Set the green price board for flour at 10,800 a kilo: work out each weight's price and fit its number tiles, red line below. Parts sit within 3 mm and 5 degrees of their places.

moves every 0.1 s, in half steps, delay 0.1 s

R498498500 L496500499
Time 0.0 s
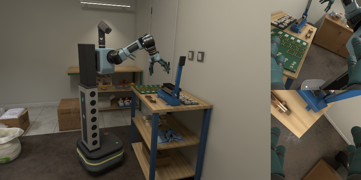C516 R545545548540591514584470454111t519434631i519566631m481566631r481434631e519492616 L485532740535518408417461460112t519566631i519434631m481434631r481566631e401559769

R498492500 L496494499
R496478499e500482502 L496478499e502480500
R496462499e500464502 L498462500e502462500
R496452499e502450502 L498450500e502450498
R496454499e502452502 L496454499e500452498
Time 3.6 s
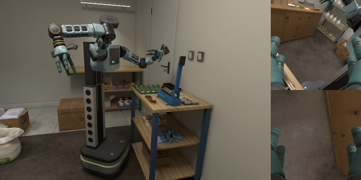C516 R406536473532591473503470405111t519434631i519566631m481566631r481434631e455482530 L541523621438519424424461552112t519566631i519434631m481434631r481566631e522549711

B506494436
B506494442
B505495449
B504495456
B504496463
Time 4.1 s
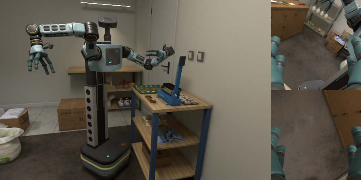C516 R372536477526591467482470406111t519434631i519566631m481566631r481434631e430482523 L536523593423519439437461567112t519566631i519434631m481434631r481566631e537549684

B503497470
B502498478
B501499486
B501500493
hold
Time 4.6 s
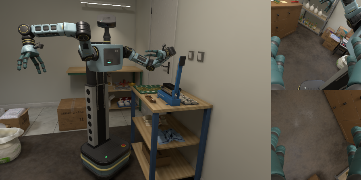C516 R358536481523591464474470408111t519434631i519566631m481566631r481434631e419482521 L532523583418519445443461572112t519566631i519434631m481434631r481566631e542549670

hold
hold
hold
hold
L500496502501498504500
L500488500504496513500
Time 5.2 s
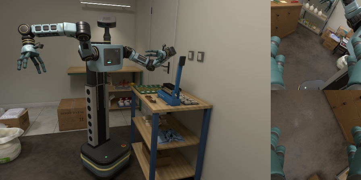C516 R358536481523591464474470408111t519434631i519566631m481566631r481434631e419482521 L532523582418519445443461572112t519566631i519434631m481434631r481566631e542549670

L503476496507490528500
L506462491513484547500
L514446491519480569500e492512519
L527432489525480592500e491514525
L544422492531480614500
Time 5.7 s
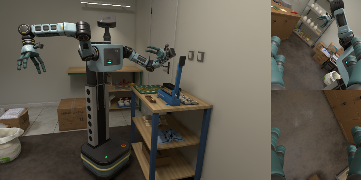C516 R358536481523591464474470408111t519434631i519566631m481566631r481434631e419482521 L534515580421499438452438562112t519566631i519434631m481434631r481566631e541551671

L568420495539486636500
L594424500541494657500
L624440504543504677500
L649466510540514695500
L670502515535524710500
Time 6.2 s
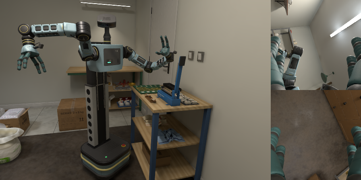C516 R358536481523591464474470408111t519434631i519566631m481566631r481434631e419482521 L553499579457449425539415535112t519566631i519434631m481434631r481566631e538556678

L677548520526530721500
L675596524515534729500
L656644526503532735500
L625684528493526737500
L585710533485516733500e470514541
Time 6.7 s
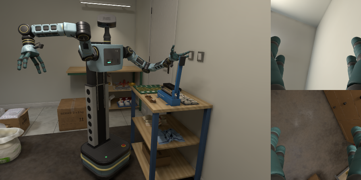C516 R358536481523591464474470408111t519434631i519566631m481566631r481434631e419482521 L591515583534455417586550508112t519566631i519434631m481434631r481566631e533559689

L545718541481504726500e473512535
L512706551479490714500e474512530
L487682559480478698500e475514522
L471644564480468677500e479516512
L467604567482464655500e481518504
